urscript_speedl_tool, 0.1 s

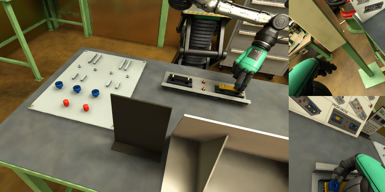R 378 414 508, 0 100 0, -70 0 -72, 20, tips 16 29 125, 24 64 126, 6 63 125, -10 43 56, -22 42 51. L 809 227 629, 0 100 0, 10 0 100, 96, tips 15 12 123, 21 -106 124, 4 -106 125, -13 -107 122, -28 -104 102. Base. Camera 457, 4 69 72, 100 -6 0

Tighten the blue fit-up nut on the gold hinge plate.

speedl(in_tool([0.005, 0.003, 0.001, 0.02, 0.03, -1.80]), a=5) # right
rq_move(195) # right
set_thumb([-0.002, -0.010, -0.004]) # right
set_index([0.004, 0.014, -0.004]) # right
set_middle([-0.001, 0.010, -0.004]) # right
set_ring([0.000, 0.000, 0.000]) # right
set_little([0.000, 0.000, 0.000]) # right
speedl(in_tool([0.000, 0.000, 0.000, 0.00, 0.00, 0.00]), a=5) # left
rq_move(0) # left
set_thumb([0.000, 0.000, 0.000]) # left
set_index([0.000, 0.000, 0.000]) # left
set_middle([0.000, 0.000, 0.000]) # left
set_ring([0.000, 0.000, 0.000]) # left
set_little([0.000, 0.000, 0.000]) # left
set_base([0.000, 0.000, 0.00])
